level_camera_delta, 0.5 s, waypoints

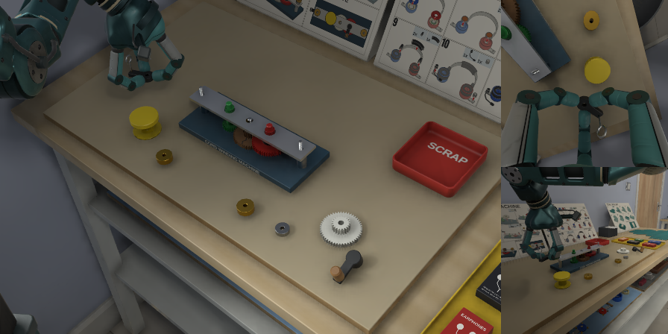R -248 800 975, 1 100 0, -98 1 22, 17, tips 0 -18 136, 14 8 136, -15 9 136. Base. Camera 894, -7 72 69, 100 9 0

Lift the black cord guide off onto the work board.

R433572510500478501485t500502499i495497497m503498497 B500500499
